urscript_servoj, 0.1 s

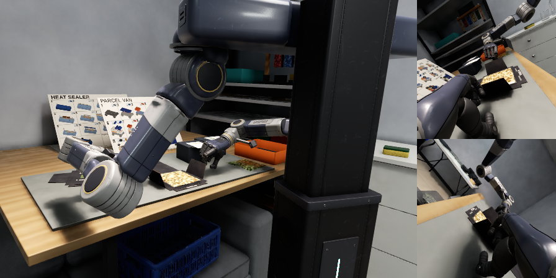R joints 14 58 -75 50 122 -80 -112, 463 59 33, -8 49 -87, -58 68 44, 22, tips 16 21 107, 17 73 108, 6 43 74, -10 40 66, -21 39 59. L joints 104 41 -83 84 106 -86 -74, 368 314 32, 8 -49 -87, -58 68 -44, 23, tips 17 -21 107, 16 -73 108, 6 -44 74, -10 -40 66, -22 -39 59. Torso joints 622. Base. Camera -548 382 363, 93 -30 -20, -30 -95 4
servoj([0.2529, 1.0126, -1.3087, 0.8646, 2.1345, -1.3973, -1.9463]) # right
rq_move(197) # right
set_thumb([0.016, 0.021, 0.107]) # right
set_index([0.017, 0.073, 0.108]) # right
set_middle([0.006, 0.043, 0.074]) # right
set_ring([-0.010, 0.040, 0.066]) # right
set_little([-0.021, 0.039, 0.059]) # right
servoj([1.8120, 0.7183, -1.4522, 1.4601, 1.8452, -1.5037, -1.2909]) # left
rq_move(195) # left
set_thumb([0.017, -0.021, 0.107]) # left
set_index([0.016, -0.073, 0.108]) # left
set_middle([0.006, -0.044, 0.074]) # left
set_ring([-0.010, -0.040, 0.066]) # left
set_little([-0.022, -0.039, 0.059]) # left
set_torso([0.622])
set_base([0.000, 0.000, 0.0000])

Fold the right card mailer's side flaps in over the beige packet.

servoj([0.2461, 1.0105, -1.3181, 0.9054, 2.1093, -1.3517, -1.9066]) # right
set_index([0.016, 0.073, 0.108]) # right
set_ring([-0.010, 0.040, 0.065]) # right
servoj([1.7955, 0.7146, -1.4665, 1.4988, 1.8088, -1.4741, -1.2517]) # left
rq_move(194) # left
set_ring([-0.010, -0.040, 0.065]) # left
set_little([-0.021, -0.039, 0.059]) # left
set_base([0.000, 0.000, 0.0001])
